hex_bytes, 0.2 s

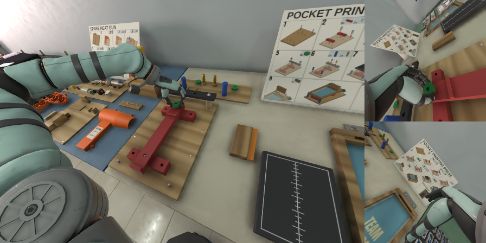R 460 167 89, 0 100 0, 26 0 96, 81, tips 13 -10 103, 18 89 104, 3 90 105. L -75 322 399, 0 100 0, -100 0 -9, 22, tips 13 -22 104, 20 -58 105, 5 -56 105. Base. Head 36 35. Camera 1252, -11 72 68, 99 16 0

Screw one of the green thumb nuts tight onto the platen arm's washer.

8007FC7FE800800800000800800800800800800800800800800800800800800800A997E48C182980977B8117FB77E81E800800800800800
